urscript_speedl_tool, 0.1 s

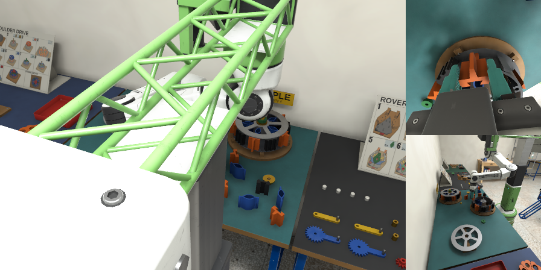R -26 859 1121, 0 100 -1, 53 -1 -85, 45. Base. Camera 984, 0 60 80, 100 0 0

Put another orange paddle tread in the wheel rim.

speedl(in_tool([-0.007, 0.002, 0.084, 0.00, 0.00, 0.00]), a=5)
rq_move(165)
set_base([0.000, 0.000, 0.00])
